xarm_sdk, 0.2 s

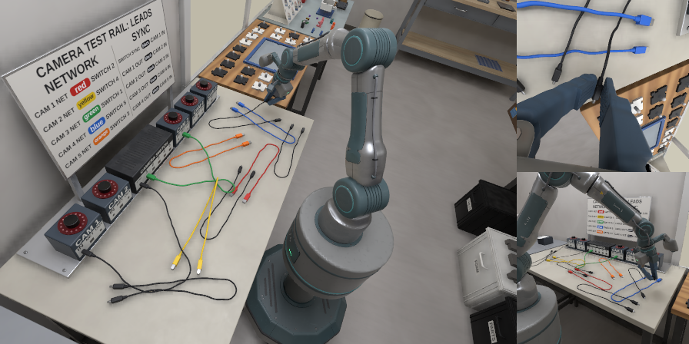R 255 -579 84, 18 -28 -94, 53 -78 33, 11. Base. Camera 483 512 842, -16 -65 -74, -98 5 17
arm.set_servo_cartesian([254.7, -579.1, 84.0, 160.7, 0.6, 34.2])
arm.set_gripper_position(106)
base.move(0.0, 0.0, 0.0)

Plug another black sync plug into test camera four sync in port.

arm.set_servo_cartesian([293.1, -553.6, 95.4, 161.2, 0.4, 52.1])
arm.set_gripper_position(0)
